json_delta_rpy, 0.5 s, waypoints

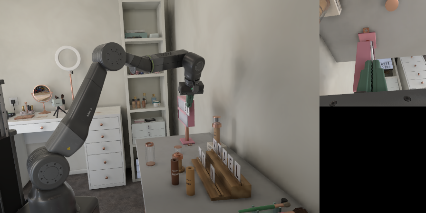R 524 473 247, -13 42 -90, -96 -29 0, 1. Base. Camera 552 -657 457, -15 97 -19, 99 14 -5

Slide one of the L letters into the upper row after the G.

{"arm": {"position": {"x": -9.8, "y": 31.8, "z": 0.5}, "grip": 0.00}, "base": {"forward": -0.1, "left": -0.2, "turn_left": 0.0}}
